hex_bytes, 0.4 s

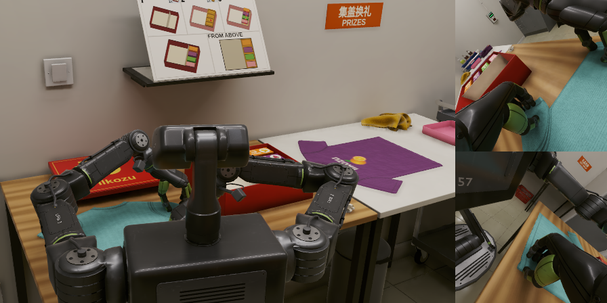R -70 716 1127, -1 100 -1, -87 -2 -49, 20, tips 16 31 123, 21 66 125, 4 67 124, -12 64 121, -28 66 109. L -123 715 1333, 3 100 0, -100 3 -7, 20, tips 15 -32 124, 21 -66 125, 4 -67 125, -13 -64 121, -28 -66 110. Base. Camera 731, 1 37 93, 100 -4 0

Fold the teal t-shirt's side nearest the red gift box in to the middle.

800819807800800800FFF8018467ED8007CE7F38007D17FB8007D980080B7DD8008058227FC800800800FFF8027B27E98008357F58008307F480082480080B811801800800800
